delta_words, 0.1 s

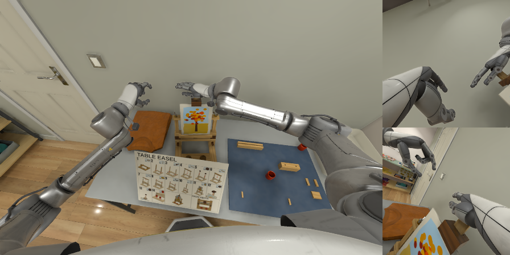R -3 492 552, -33 93 15, -68 -35 65, 39, tips 30 105 101, 29 155 105, 5 166 110, -19 156 105. L -194 408 518, 30 59 75, -20 80 -56, 28, tips 14 -20 134, 16 -82 135, 7 -47 80, -11 -44 71. Base. Camera 826, 0 78 62, 100 0 0

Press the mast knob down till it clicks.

R left 1 down 15 away 1 tipnear 1 tipleft 1 open 1t500500500i500500500 L away 2 tipaway 0 close 1t500501500i500500500m500500500r500500500 B500500500
